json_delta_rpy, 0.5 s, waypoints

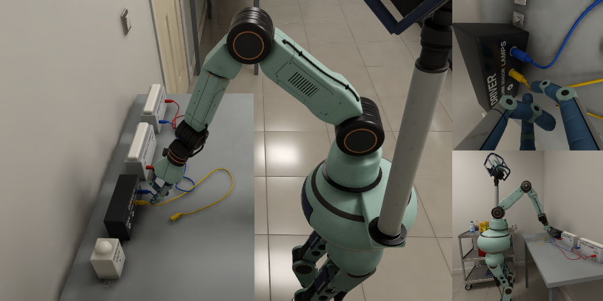R 578 26 62, 54 26 -80, -83 31 -46, 22, tips 0 28 102, 13 7 146, -12 7 147. Base. Camera 272 828 982, 6 -74 -67, -100 -5 -4

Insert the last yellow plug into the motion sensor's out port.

{"arm": {"position": {"x": -65.5, "y": 1.3, "z": 25.3}, "rotation": {"roll": -13.2, "pitch": 6.8, "yaw": 31.8}, "thumb": {"thumb_x": 0.0, "thumb_y": -0.1, "thumb_z": 0.1}, "index": {"index_x": 0.6, "index_y": -0.3, "index_z": 0.2}, "middle": {"middle_x": -0.2, "middle_y": -0.5, "middle_z": 0.0}}, "base": {"forward": -0.1, "left": 0.0, "turn_left": 0.0}}
